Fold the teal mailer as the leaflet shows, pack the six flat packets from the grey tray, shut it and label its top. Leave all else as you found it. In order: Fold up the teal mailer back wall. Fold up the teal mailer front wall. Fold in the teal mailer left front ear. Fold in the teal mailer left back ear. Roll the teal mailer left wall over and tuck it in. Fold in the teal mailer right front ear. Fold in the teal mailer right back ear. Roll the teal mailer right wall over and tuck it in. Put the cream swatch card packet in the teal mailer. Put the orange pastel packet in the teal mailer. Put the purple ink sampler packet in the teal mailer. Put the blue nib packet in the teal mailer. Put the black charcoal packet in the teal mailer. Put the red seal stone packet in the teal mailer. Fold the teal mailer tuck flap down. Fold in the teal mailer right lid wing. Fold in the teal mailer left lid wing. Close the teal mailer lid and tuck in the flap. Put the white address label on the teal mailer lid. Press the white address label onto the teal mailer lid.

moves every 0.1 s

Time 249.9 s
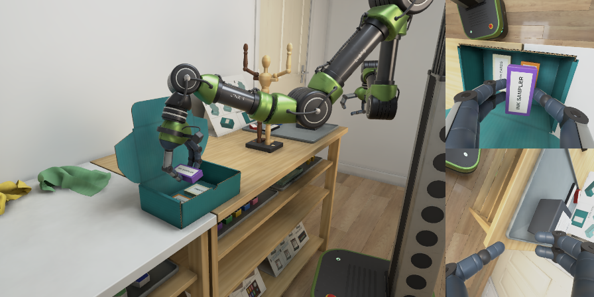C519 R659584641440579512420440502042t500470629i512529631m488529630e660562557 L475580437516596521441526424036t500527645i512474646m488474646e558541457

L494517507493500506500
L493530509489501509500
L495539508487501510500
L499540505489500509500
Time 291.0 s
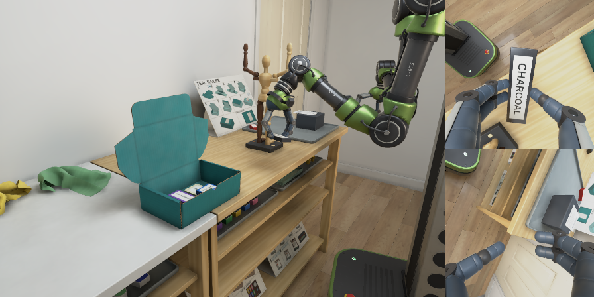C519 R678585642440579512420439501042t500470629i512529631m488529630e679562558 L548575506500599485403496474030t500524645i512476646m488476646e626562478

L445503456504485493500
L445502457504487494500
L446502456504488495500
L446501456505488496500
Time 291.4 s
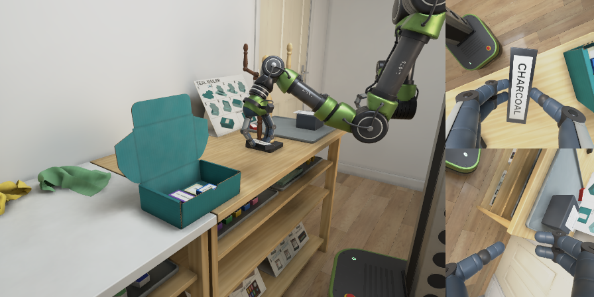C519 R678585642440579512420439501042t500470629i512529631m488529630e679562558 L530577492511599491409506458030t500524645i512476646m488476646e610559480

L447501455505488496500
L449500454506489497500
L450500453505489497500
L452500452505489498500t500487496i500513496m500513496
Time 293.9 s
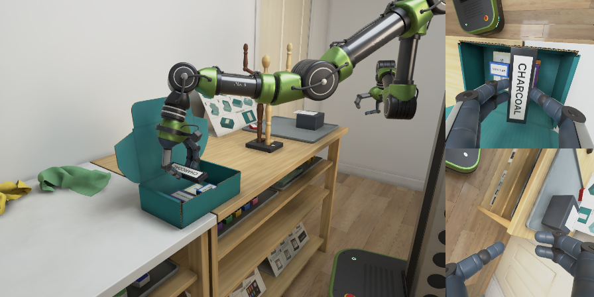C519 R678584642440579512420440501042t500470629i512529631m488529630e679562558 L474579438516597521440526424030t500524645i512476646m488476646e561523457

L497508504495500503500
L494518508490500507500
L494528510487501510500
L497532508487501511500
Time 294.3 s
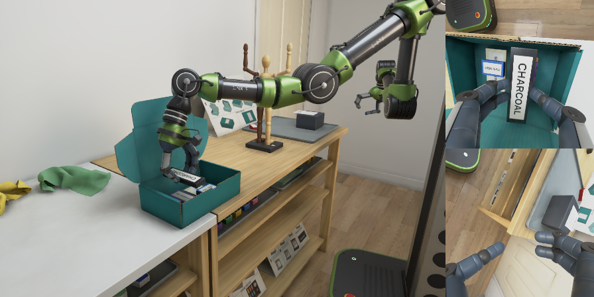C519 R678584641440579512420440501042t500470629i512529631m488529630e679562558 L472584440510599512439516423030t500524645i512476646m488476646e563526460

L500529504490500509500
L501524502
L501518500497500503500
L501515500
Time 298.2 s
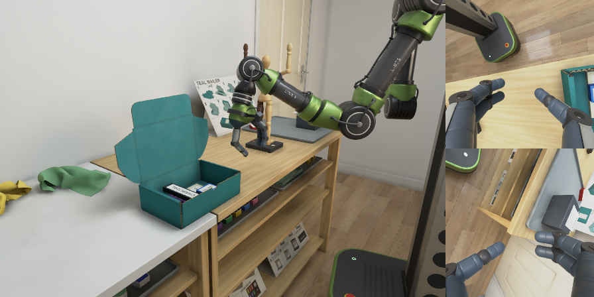C519 R678585642440579512420440501042t500470629i512529631m488529630e679562558 L523577477531594512421533448048t500533645i512468646m488468646e598555474

L552501540505514502500
L552500540505514503500
L552500540505514503500
L552499539506515503500
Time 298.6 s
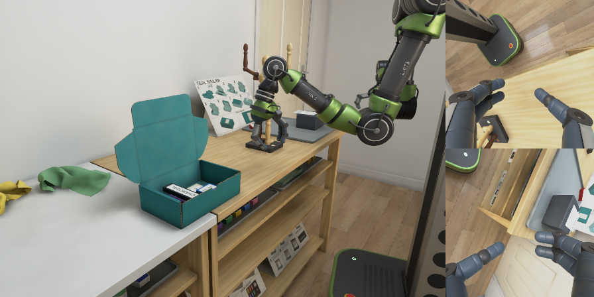C519 R678585642440579512420440501042t500470629i512529631m488529630e679562558 L543577493529595511412531465048t500533645i512468646m488468646e614560476

L552499539506515503500
L551498540506515502500
L551498540506515502500
L550498540507515501500
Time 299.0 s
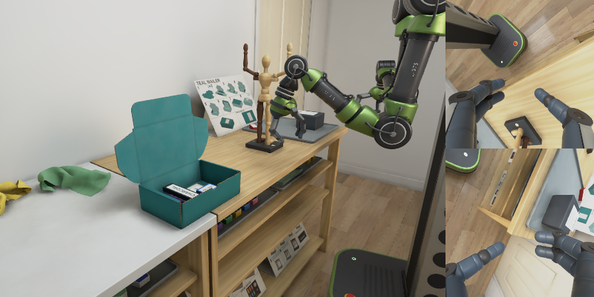C519 R678585642440579512420440501042t500470629i512529631m488529630e679562558 L560577506528595512406530484048t500533645i512468646m488468646e628563475

L551498540506514501500
L551499540506513500500
L551500540505513499500
L551501539504512497500
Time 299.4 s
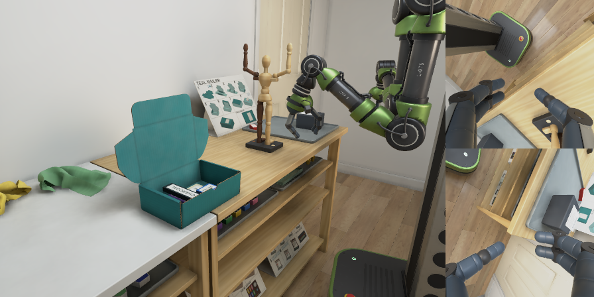C519 R678585642440579512420440501042t500470629i512529631m488529630e679562558 L577577520530595513405530501048t500533645i512468646m488468646e637563471

L551503539503511497500
L552504538502511496500
L544504530501509496500
L527502518
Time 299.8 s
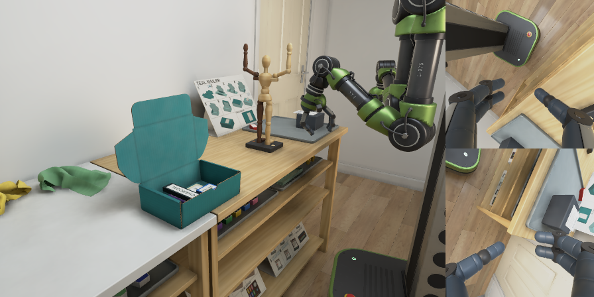C519 R678585642440579512420440501042t500470629i512529631m488529630e679562558 L593578532535593510407533513048t500533645i512468646m488468646e640563468

L512501508
hold
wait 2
L500500499
hold
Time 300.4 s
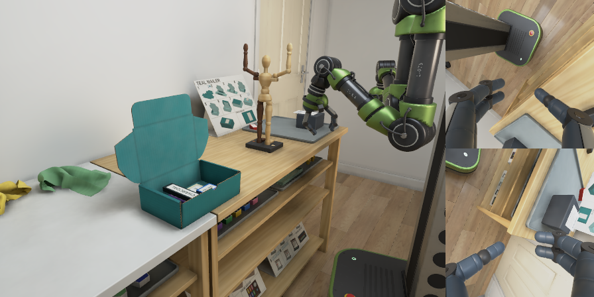C519 R678585642440579512420440501042t500470629i512529631m488529630e679562558 L595578533536593510407534514048t500533645i512468646m488468646e640563468

L500501498
L499501498
hold
hold
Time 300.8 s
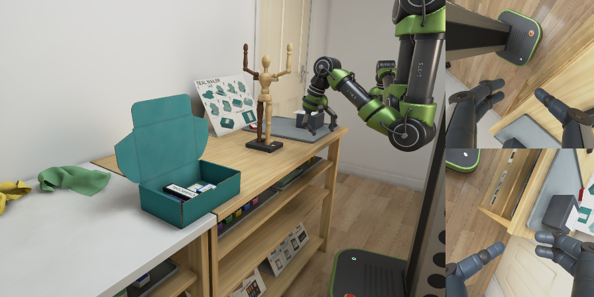C519 R678585642440579512420440501042t500470629i512529631m488529630e679562558 L594578533536593510407534513048t500533645i512468646m488468646e640563468

hold
B500500499
B500499493
B500497482
B501496469
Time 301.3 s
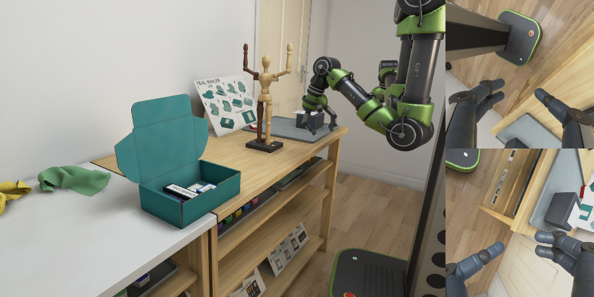C519 R683584642441579514420440504042t500470629i512529631m488529630e681562558 L595578536536593509408534517048t500533645i512468646m488468646e639563469

B501494456
B501493445
B501491437
B501491430
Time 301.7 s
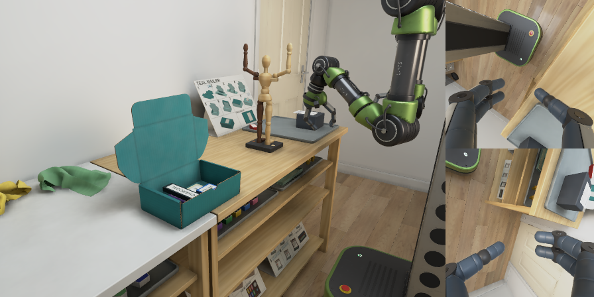C519 R706585643444579524422440518042t500470629i512529631m488529630e689562560 L602578554537593503412534532048t500533645i512468646m488468646e633563479

B501490426
B502490424
B502490424
B501491427
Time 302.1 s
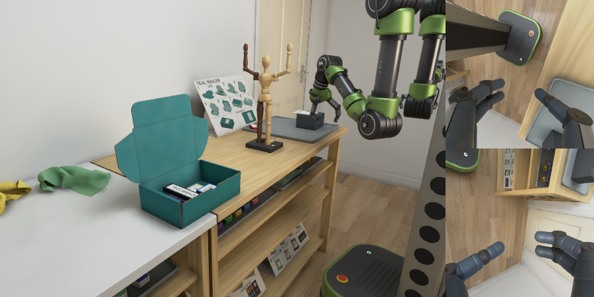C519 R733585638450579534427439533042t500470629i512529631m488529630e700562561 L612578572537593495420534549048t500533645i512468646m488468646e628563494

B501491434
B501492442
B501493451
B500495462
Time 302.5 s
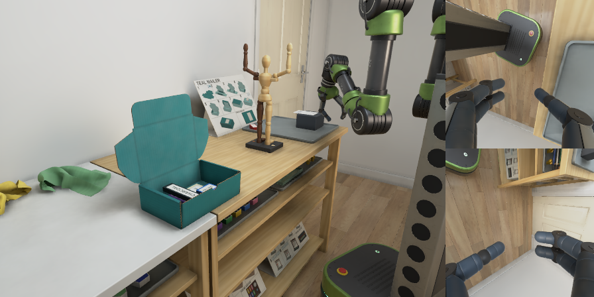C519 R757585629457579544435439546042t500470629i512529631m488529630e710562559 L626578587535593488431534564048t500533645i512468646m488468646e627563507

B500497475
B500499488
hold
R499499499
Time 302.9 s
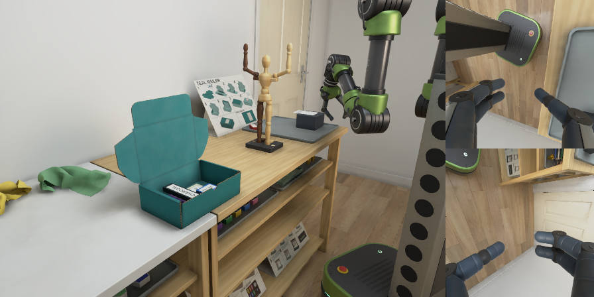C519 R761585627459579545437439548042t500470629i512529631m488529630e712562558 L629578589535593487433534566048t500533645i512468646m488468646e627563510

hold
hold
hold
L483500510498496502500i500501500
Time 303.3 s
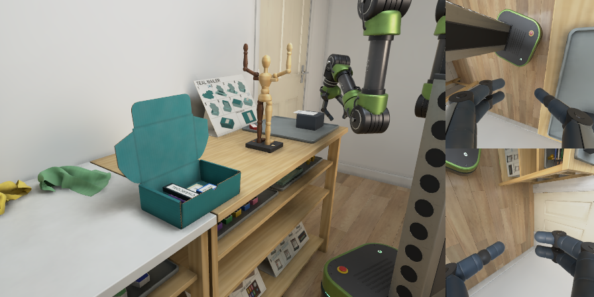C519 R761585627459579545437440548042t500470629i512529631m488529630e712562558 L629578589535593487433534566048t500533645i512468646m488468646e627563510

L466501522497493504500t500495500i500504500m500504500
L452501531495490505500t500498500i500502500m500501500
L447502533493489506500t500494499i500505499m500505499
L446502532492488505500t500502500i500499500m500499500
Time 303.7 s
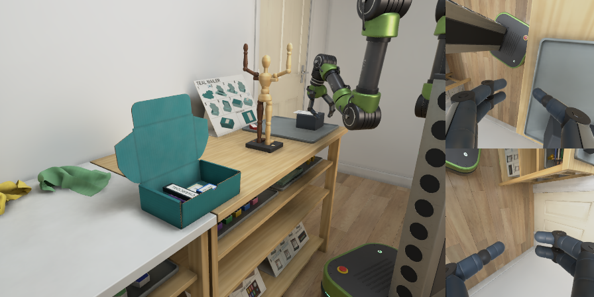C519 R761585627459579545437440548042t500470629i512529631m488529630e712562558 L613579599532594485424535555040t500529644i512472646m488471646e625563522

L446502532491487505500t500502501
L447501532491487504500m500498501
L447500532491486503500
L447500533491486503500
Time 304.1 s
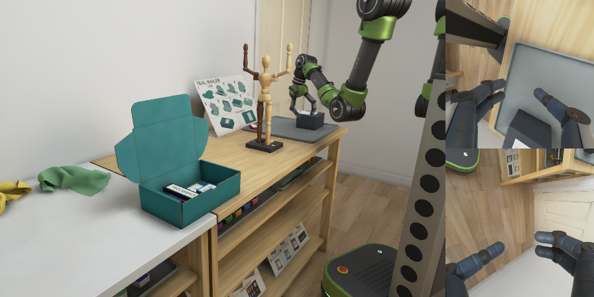C519 R761585627459579545437439548042t500470629i512529631m488529630e712562558 L595580610531593479416537539045t500532646i512470646m488469647e618560539

L447499533491486503500
L447499533492486502500
L447498533493485502500
L447498533494484503500
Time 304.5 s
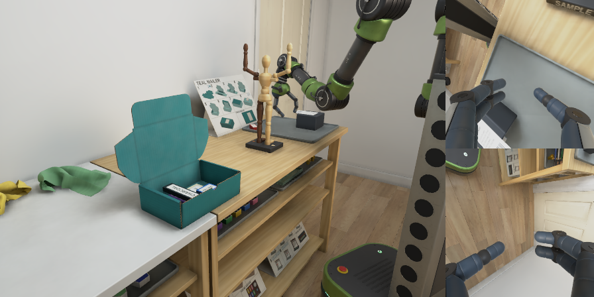C519 R761585627459579545437440548042t500470629i512529631m488529630e712562558 L577580622534591475410539520045t500532646i512470646m488469647e608552556

L447498533495484503500
L448498532497484503500
L447498531499484503500
L447499531501484504500
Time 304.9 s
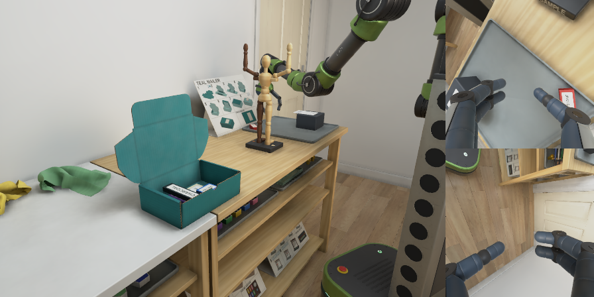C519 R761585627459579545437440548042t500470629i512529631m488529630e712562558 L559580633536591478407537501045t500532646i512470646m488469647e597540569

L447499531502483505500
L446500530504482506500
L449500528506483506500
L464499518505488504500
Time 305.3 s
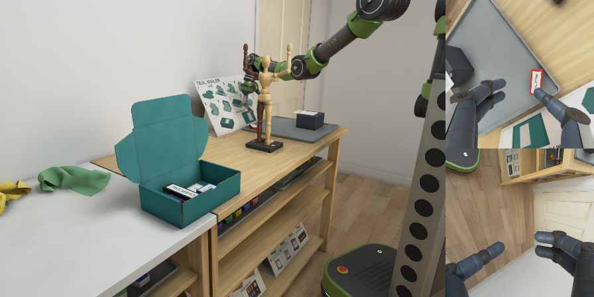C519 R761585627459579545437440548042t500470629i512529631m488529630e712562558 L541580643534593488407532483045t500532646i512470646m488469647e586524579

L482499509
hold
hold
L501499499501500501500
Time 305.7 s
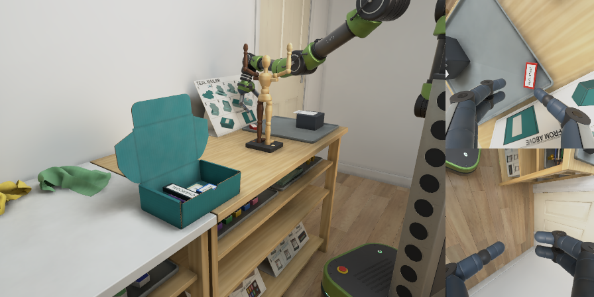C519 R761585627459579545437440548042t500470629i512529631m488529630e712562558 L538580645534594491407531481045t500532646i512470646m488469647e583519581

hold
hold
hold
L502513500499500507500
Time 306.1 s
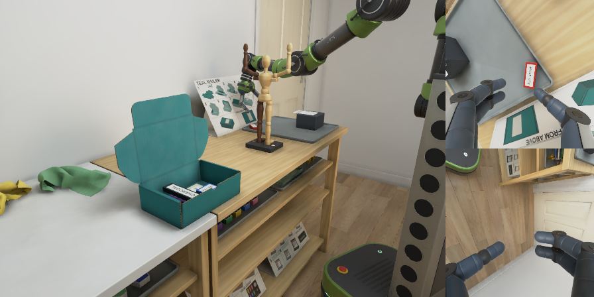C519 R761585627459579545437440548042t500470629i512529631m488529630e712562558 L538580645533594491407531481045t500532646i512470646m488469647e583520581

L503527501498500513500
L504539501496500518500
L503541501496501519500
L503538500497501516500
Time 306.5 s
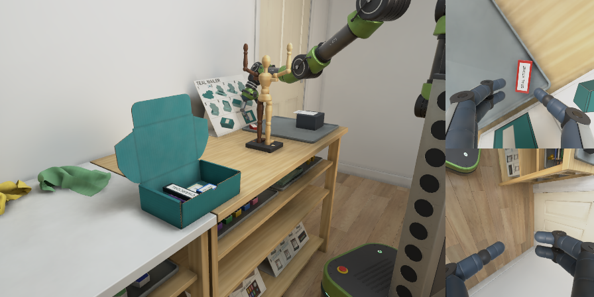C519 R761585627459579545437440548042t500470629i512529631m488529630e712562558 L538593646514598487403511480045t500531646i512470646m488469647e588523581

L502533499498501511500
L501527499499500507500
L501521499500500503500
L501512499
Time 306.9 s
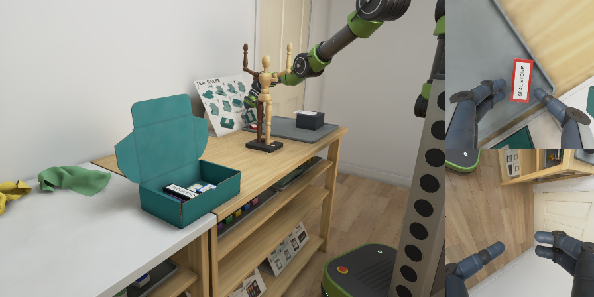C519 R761585627459579545437440548042t500470629i512529631m488529630e712562558 L539602646507599485402504481045t500531646i512470646m488469647e590522583

hold
hold
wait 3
L501499498
hold
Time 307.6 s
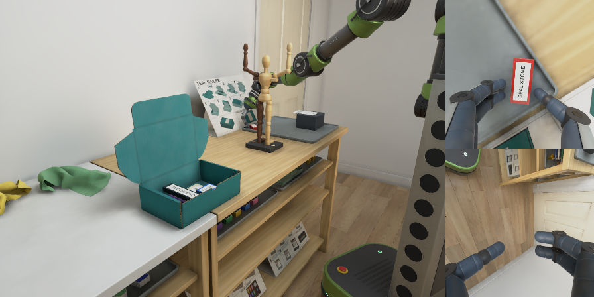C519 R761585627459579545437440548042t500470629i512529631m488529630e712562558 L539603646507599485402504481045t500531646i512470646m488469647e590521584

hold
L501498498
hold
hold
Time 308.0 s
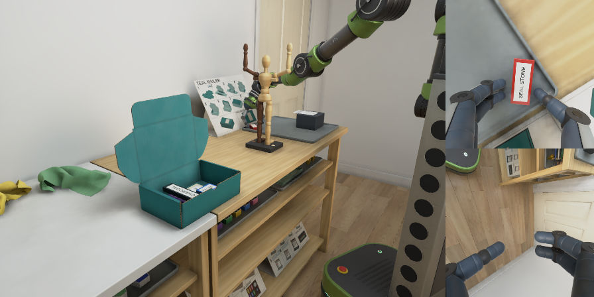C519 R761585627459579545437440548042t500470629i512529631m488529630e712562558 L539603646507599485402504481045t500531646i512470646m488469647e591522583

hold
Lt500496500i500504500m500504500
Lt500488500i500512500m500512500
Lt500488500m500512500
Lt500498500i500501500m500501500
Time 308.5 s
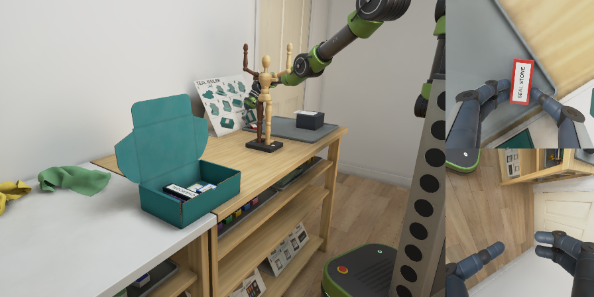C519 R761585627459579545437440548042t500470629i512529631m488529630e712562558 L539603646507599485402504481032t500525646i512476646m488476647e591522583

Lt500495498i500503499m500504499
Lt500488496i500508498m500509497
L501497499t500483494i500513497m500514496
L500485499500500499500
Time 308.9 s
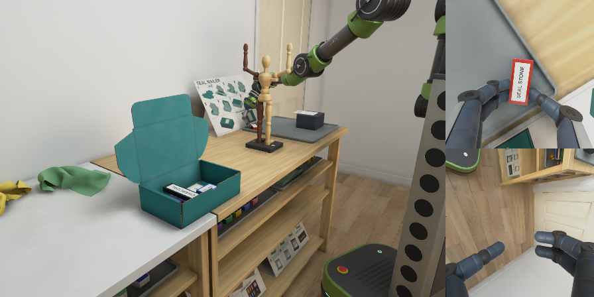C519 R761585627459579545437440548042t500470629i512529631m488529630e712562558 L539603646507599485402504481026t500521645i512478646m488478647e591522583

L500471499501500497500i500513496m500514496
L499458498502500492500
L499452497503500486500
L498448498503500482500
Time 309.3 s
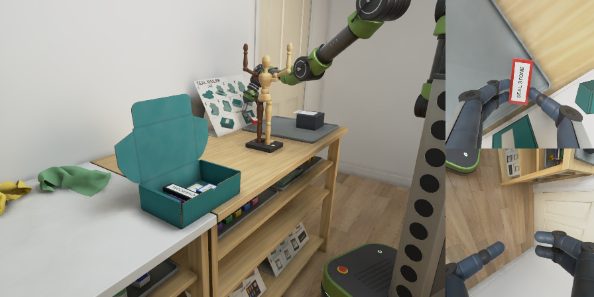C519 R761585627459579545437440548042t500470629i512529631m488529630e712562558 L539591645514598487403512481025t500520645i512479647m488479647e590525581

L501449499504501481500
L519460501503503483500
L540473502503506487500
L556482504503508491500
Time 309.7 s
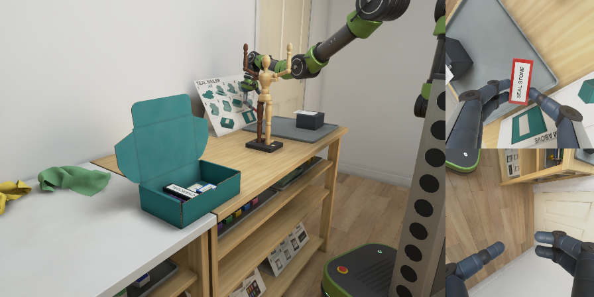C519 R761584627459579545437440548042t500470629i512529631m488529630e712562558 L542578646531594490406530483025t500521645i512479647m488479647e587524580

L563485505503510493500
L563486506504512495500
L563486506505513495500
L562486506506514497500
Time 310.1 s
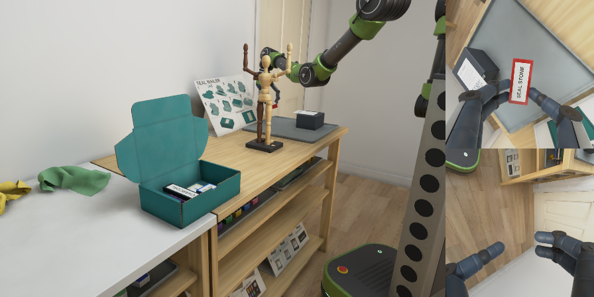C519 R761585627459579545437440548042t500470629i512529631m488529630e712562558 L565572648537592490407537498025t500521645i512479647m488479647e597532577

L563485505507515497500
L563484505508515498500
L563484505509515499500
L563484505509514500500
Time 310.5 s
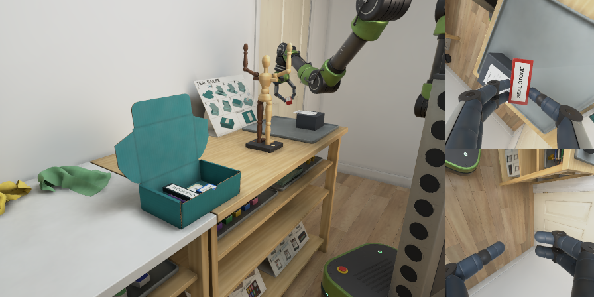C519 R761585627459579545437440548042t500470629i512529631m488529630e712562558 L586567651537592492409538518025t500521645i512479647m488479647e607539575

L563484505510514500500
L562484505510514500500
L562483505510514499500
L561483505509513499500
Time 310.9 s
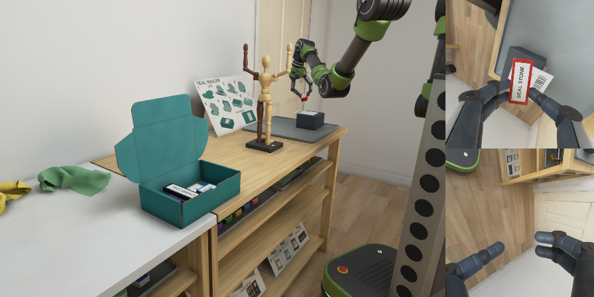C519 R761585627459579545437440548042t500470629i512529631m488529630e712562558 L605563653536593496413535534025t500521645i512479647m488479647e616543572

L562483505509511499500
L562484504508510498500
L562484504508509498500
L562484505507508497500
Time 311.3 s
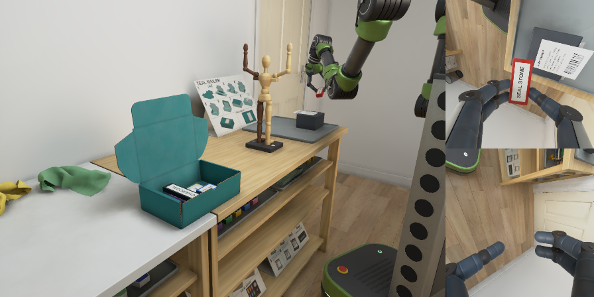C519 R761585627459579545437440548042t500470629i512529631m488529630e712562558 L629557655537593501420531550025t500520645i512479647m488479647e625544571

L561484505506506496500
L561485504504504495500
L558486503502503495500
L541491502
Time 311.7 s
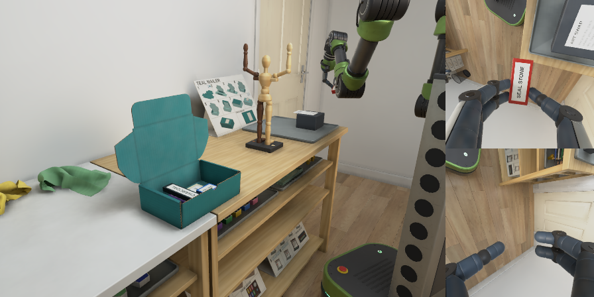C519 R761585627459579545437440548042t500470629i512529631m488529630e712562558 L647552657541591504424531556025t500520645i512479647m488479647e633543573

L522495500
hold
hold
hold
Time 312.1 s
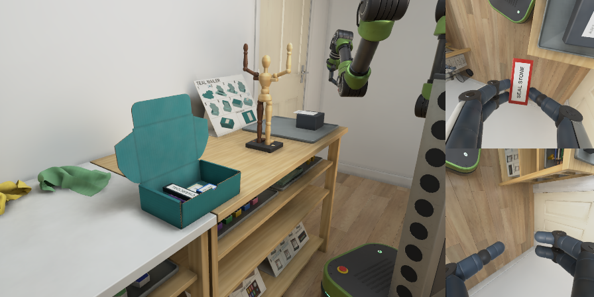C519 R761585627459579545437440548042t500470629i512529631m488529630e712562558 L656551658543590504425533557025t500520645i512479647m488479647e635542574

hold
hold
hold
B499503508
B497509523
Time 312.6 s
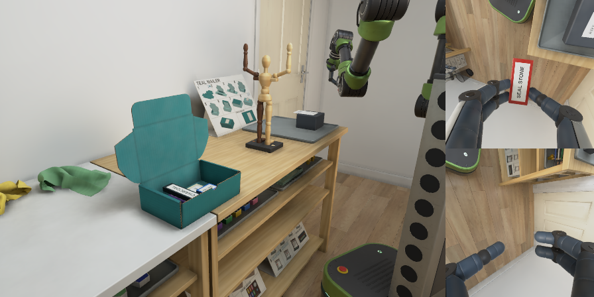C519 R760585627458579544436439548042t500470629i512529631m488529630e711562558 L655551657542590504425533557025t500520645i512479647m488479647e634542573

L498498498 B495515539
L496498496501500499500 B494520552
B492524562
B491526568
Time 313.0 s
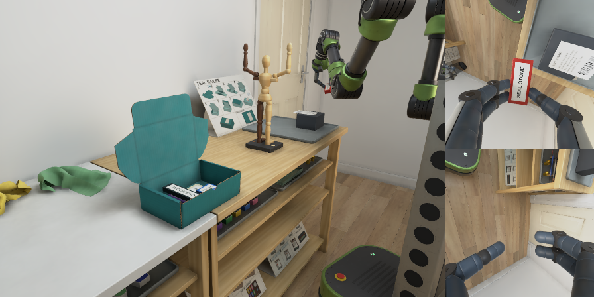C519 R738585631452579538430440538042t500470629i512529631m488529630e700562555 L629551645542590511417533545025t500520645i512479647m488479647e622542558

Lt500486495i500514495 B491526570
B492525567
B492523560
L501499500 B494519549
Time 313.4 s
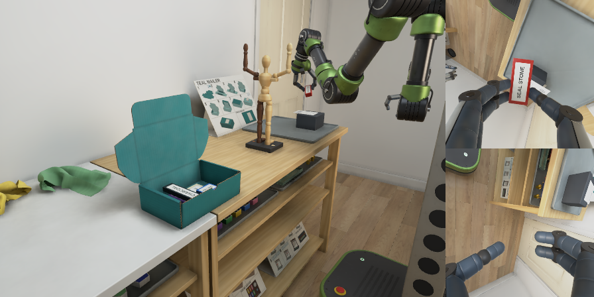C519 R708585630446579528424440523042t500470629i512529631m488529630e686562549 L599551622539590519410533528025t500521645i512479646m488479647e609542536

B496513536
B498507520
hold
hold
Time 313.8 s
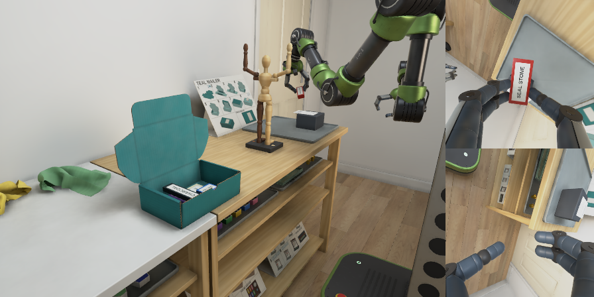C519 R698584629444579524422440518042t500470629i512529631m488529630e682562546 L589551613538590522408533522025t500521645i512479646m488479647e605542528

hold
hold
hold
hold
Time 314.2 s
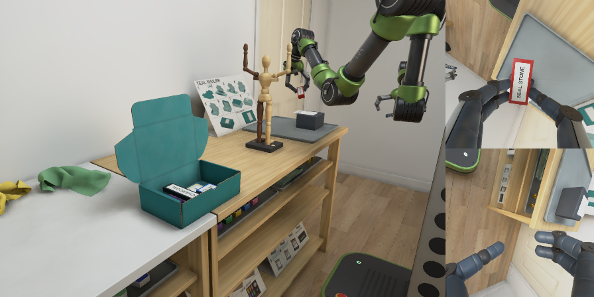C519 R698585629444579524422440518042t500470629i512529631m488529630e682562547 L590551614537590522408533522025t500521645i512479646m488479647e605542529

hold
hold
hold
L500519489502497505500
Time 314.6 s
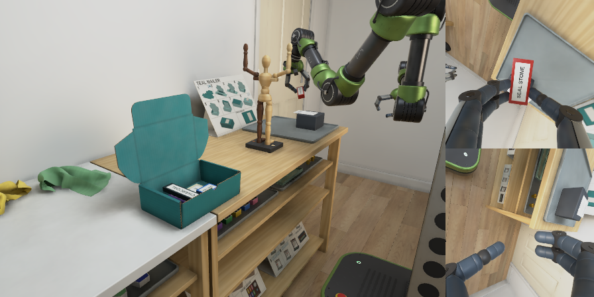C519 R698585629444579524422440518042t500470629i512529631m488529630e682562547 L590551614538590522408533522025t500521645i512479646m488479647e605542529

L500538477504495511500
L498551465505493515500
L496550458505493517500
L491545452505493518500
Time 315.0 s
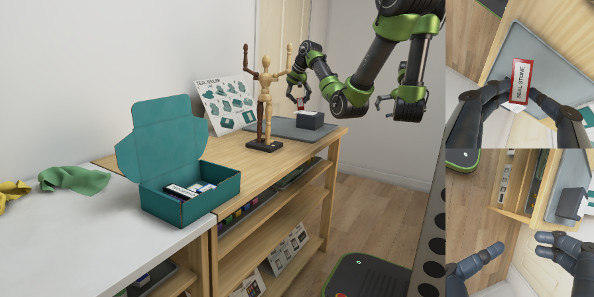C519 R698585629444579524422440518042t500470629i512529631m488529630e682562547 L589565605523593528403518517025t500521645i512479646m488479647e611552514

L487539448505493518500
L482530444504493517500
L478522441503494516500
L475514439502494515500
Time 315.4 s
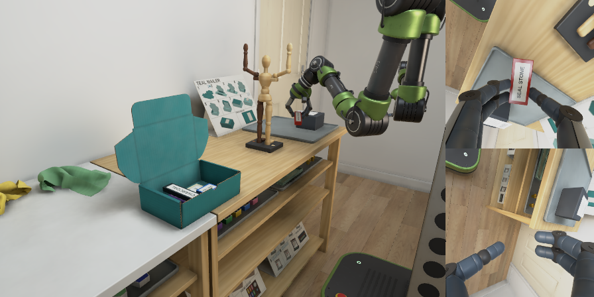C519 R698585629444579524422439518042t500470629i512529631m488529630e682562547 L584576590504594533401500510025t500521645i512479646m488479647e617561491

L473509439501493513500
L471504439500492511500
L470500440499491509500
L469497441498491507500
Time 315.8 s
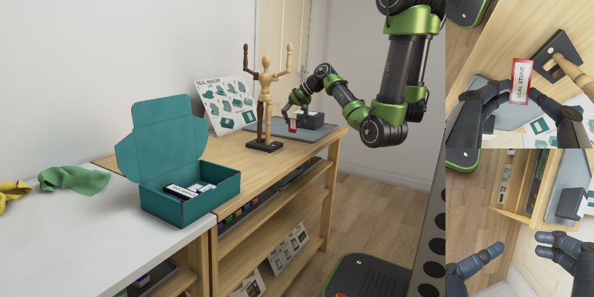C519 R698585629444579524422439518042t500470629i512529631m488529630e682562547 L574579569487593534401485502025t500521645i512479646m488479647e622563472

L468496442497490505500
L467495442496488503500
L467495442495487501500
L467496443495485499500
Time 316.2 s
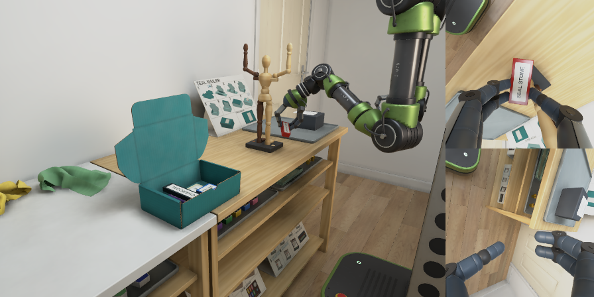C519 R698585629444579524422439518042t500470629i512529631m488529630e682562547 L562578550478593529402480490025t500521645i512479646m488479647e626563463

L466497443495485497500
L464498443495484494500
L463499444495483492500
L462500445495483490500
